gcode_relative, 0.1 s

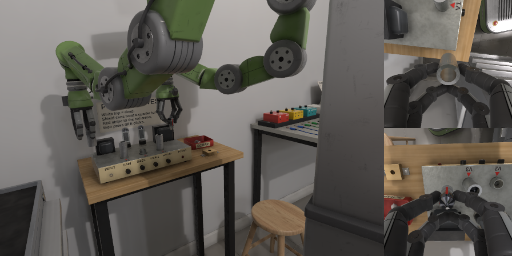R 547 -148 184, -1 -1 -100, 31 95 -1, 15, tips 18 -16 146, 18 15 146, -18 6 146, -18 -4 146. L 617 177 187, 0 0 -100, -98 22 0, 24, tips 18 20 146, 18 -20 146, -18 -6 146, -18 5 145. Base. Camera -137 481 366, 65 -73 -23, -75 -65 -5

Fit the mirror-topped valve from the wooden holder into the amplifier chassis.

T1 G91 G1 X9.1 Y20.9 Z-0.3 A0.0 B0.0 C0.0 S0.0
T1 M100 (thumb) 0.0 2.9 -2.0
T1 M100 (index) 0.0 -4.1 -3.0
T1 M100 (middle) 0.0 -3.9 -3.0
T1 M100 (ring) 0.0 4.0 -3.0
T2 G91 G1 X0.0 Y0.0 Z0.0 A0.0 B0.0 C0.0 S9.2
